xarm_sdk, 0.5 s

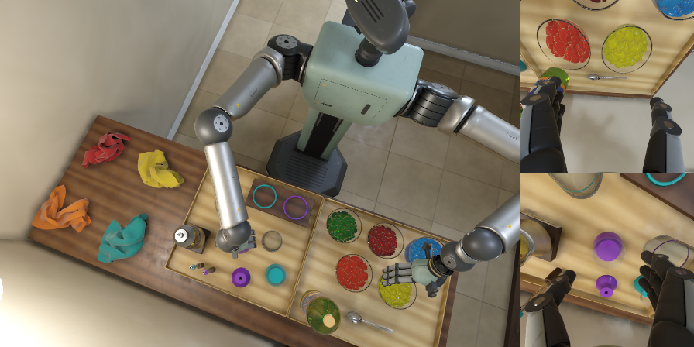R 654 -187 156, 0 1 -100, -49 87 1, 97, tips 0 -58 145, 23 57 147, 0 57 147, -23 57 147. L 581 392 251, 42 0 -91, 0 100 0, 126, tips 0 76 145, 23 -74 147, 0 -74 147, -23 -74 147. Base. Camera 652 -85 1232, -25 -10 -96, -36 93 -1
right.set_servo_cartesian([653.5, -186.7, 156.1, 179.5, 0.3, -151.0])
right.set_gripper_position(656)
right.move_thumb(0.0, -58.2, 145.2)
right.move_index(23.0, 56.9, 147.1)
right.move_middle(0.0, 56.9, 147.1)
right.move_ring(-23.0, 56.9, 147.1)
left.set_servo_cartesian([580.9, 391.8, 251.4, -179.9, 25.0, -179.7])
left.set_gripper_position(850)
left.move_thumb(0.0, 75.7, 144.9)
left.move_index(23.0, -74.1, 146.5)
left.move_middle(0.0, -74.1, 146.5)
left.move_ring(-23.0, -74.1, 146.5)
base.move(0.0, 0.0, 0.0)

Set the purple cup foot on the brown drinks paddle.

right.set_servo_cartesian([653.1, -185.5, 114.5, 179.5, 0.3, -151.0])
right.set_gripper_position(607)
right.move_thumb(0.0, -52.5, 145.3)
right.move_index(23.0, 53.4, 147.0)
right.move_middle(0.0, 53.4, 147.0)
right.move_ring(-23.0, 53.4, 147.0)
left.set_servo_cartesian([581.7, 391.9, 250.7, -180.0, 24.9, -179.8])
base.move(0.2, 0.0, 0.0)
